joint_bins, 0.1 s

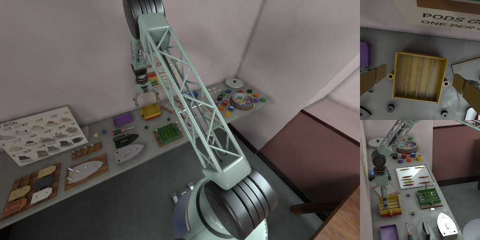R joints -3 57 82 0 42 4, 932 39 94, -3 0 -100, -3 -100 0, 168. Torso joints 252. Base. Head -28 49. Camera 50 174 838, 58 -31 -75, -47 -88 0

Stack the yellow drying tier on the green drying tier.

128 128 128 128 128 128 244 128 128 128 128 128 128
